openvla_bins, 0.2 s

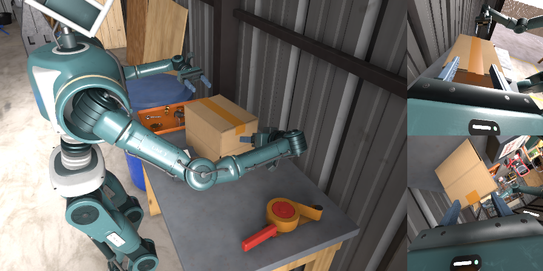R 172 16 1079, -46 -2 89, -88 -6 -46, 70. L -11 -215 1346, 53 64 -56, -84 31 -44, 70. Base. Camera 1609, -1 -83 -56

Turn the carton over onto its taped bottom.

125 106 140 180 123 108 162 114 130 140 124 129 126 162 128 128 128
